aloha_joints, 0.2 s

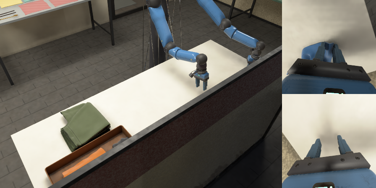R joints -4 31 80 1 -98 -92, 651 -178 78, 20 2 -98, -97 -10 -20, 55. L joints 14 49 35 1 -86 -59, 668 363 15, -2 -2 -100, 70 71 -3, 29. Torso joints 652. Base. Camera 1501 -1245 1246, -61 39 -69, 54 84 0
[0.251, 0.857, 0.615, 0.017, -1.494, -1.027, 0.30, -0.061, 0.533, 1.388, 0.011, -1.717, -1.605, 0.58, 0.652, 0.000, 0.000, 0.000]

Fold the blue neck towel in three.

[0.248, 0.845, 0.635, 0.016, -1.502, -1.023, 0.28, -0.061, 0.534, 1.387, 0.011, -1.716, -1.605, 0.58, 0.652, 0.000, 0.000, 0.000]
